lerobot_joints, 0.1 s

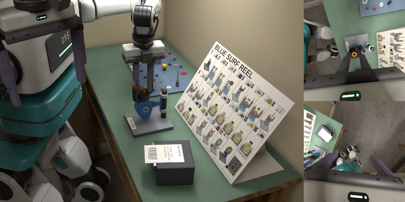R joints 162 62 -108 117 142 -115 101, 243 -278 405, 0 0 -100, -63 -78 0, 128. L joints 87 42 -78 127 95 -100 -156, 336 143 154, -1 0 -100, 87 48 0, 33. Torso joints 324. Base. Camera 552 -786 757, -16 81 -56, 98 20 1
{"right_j1.pos": 162.2, "right_j2.pos": 61.9, "right_j3.pos": -108.3, "right_j4.pos": 116.6, "right_j5.pos": 142.2, "right_j6.pos": -115.1, "right_j7.pos": 100.6, "right_grip.pos": 100, "left_j1.pos": 87.3, "left_j2.pos": 42.2, "left_j3.pos": -77.7, "left_j4.pos": 127.1, "left_j5.pos": 95.2, "left_j6.pos": -99.9, "left_j7.pos": -155.9, "left_grip.pos": 25, "t1.pos": 324.0, "forward.pos": 0.0, "left.pos": 0.0, "turn_left.pos": 0.0}

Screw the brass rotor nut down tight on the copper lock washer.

{"right_j1.pos": 162.2, "right_j2.pos": 61.8, "right_j3.pos": -108.3, "right_j4.pos": 116.6, "right_j5.pos": 142.3, "right_j6.pos": -115.1, "right_j7.pos": 100.6, "right_grip.pos": 100, "left_j1.pos": 87.4, "left_j2.pos": 42.7, "left_j3.pos": -78.0, "left_j4.pos": 127.1, "left_j5.pos": 95.2, "left_j6.pos": -99.9, "left_j7.pos": -131.9, "left_grip.pos": 29, "t1.pos": 323.9, "forward.pos": 0.0, "left.pos": 0.0, "turn_left.pos": 0.0}
